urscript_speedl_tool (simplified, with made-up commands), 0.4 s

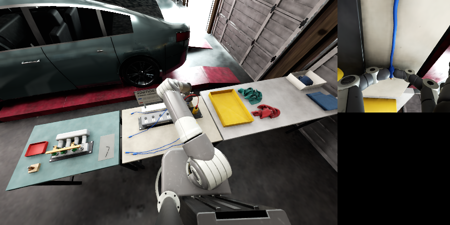R 213 950 727, 26 95 17, -38 -6 92, 6, tips 0 -21 157, 30 126 156, 0 8 160, -30 125 156. Base. Camera 1685, 0 84 54, 100 0 0

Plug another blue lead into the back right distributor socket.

speedl(in_tool([-0.014, 0.002, -0.086, 0.05, 0.25, -0.05]), a=5)
rq_move(255)
set_thumb([0.000, 0.000, 0.000])
set_index([0.000, 0.000, 0.000])
set_middle([0.000, 0.000, 0.000])
set_ring([0.000, 0.000, 0.000])
set_base([0.000, 0.000, 0.000])
